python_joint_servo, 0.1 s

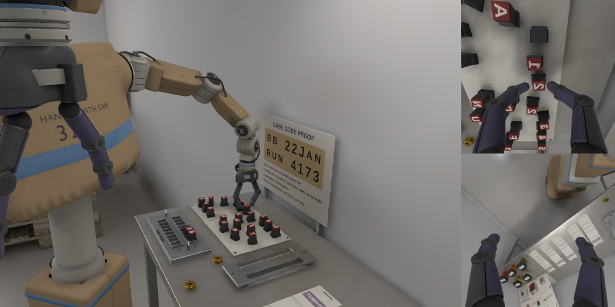R joints 160 36 -146 104 -77 48 47, 338 -371 481, 0 0 -100, 0 100 0, 126, tips 0 -74 146, 0 74 147. L joints 70 63 -118 67 -43 8 -35, 307 563 42, 0 -1 -100, 71 71 0, 30, tips 0 23 146, 0 -23 147. Torso joints 704. Base. Camera 580 -618 630, -26 92 -30, 96 28 0
right.servo_j([2.798, 0.630, -2.543, 1.819, -1.336, 0.841, 0.812])
right.gripper.move(0.126)
right.move_thumb(0.000, -0.074, 0.146)
right.move_index(0.000, 0.074, 0.147)
left.servo_j([1.225, 1.108, -2.065, 1.175, -0.759, 0.140, -0.619])
left.gripper.move(0.030)
left.move_thumb(0.000, 0.023, 0.146)
left.move_index(0.000, -0.023, 0.147)
torso.move(0.704)
base.move(0.000, 0.000, 0.000)

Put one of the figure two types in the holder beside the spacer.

left.servo_j([1.198, 1.088, -2.064, 1.145, -0.735, 0.149, -0.618])
left.gripper.move(0.029)
